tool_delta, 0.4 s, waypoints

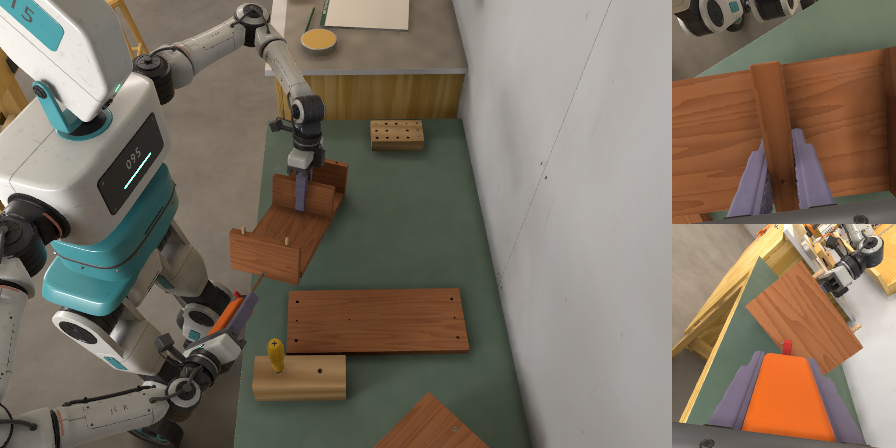R -202 1036 615, 30 28 91, 75 -66 -4, 42. L -96 1109 951, -10 96 -27, 28 28 92, 18. Base. Camera 1180, -1 78 62, 100 1 0

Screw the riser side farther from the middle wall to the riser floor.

R506498516501502502490 L501478496512499502482 B500500500
